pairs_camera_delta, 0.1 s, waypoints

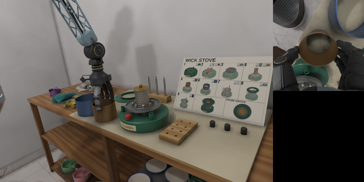R -179 63 967, 11 95 28, 14 -29 95, 119, tips 0 -72 177, 30 64 179, 0 70 178, -30 63 179. Camera 419, -12 -95 -28

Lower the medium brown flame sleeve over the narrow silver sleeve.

position x=-4 y=-34 z=-11 rotation rx=+0.3 ry=-0.2 rz=+0.0 grip=-15 thumb thumb_x=+0 thumb_y=+25 thumb_z=+0 index index_x=+0 index_y=-13 index_z=+0 middle middle_x=+0 middle_y=-20 middle_z=+0 ring ring_x=+0 ring_y=-12 ring_z=+0
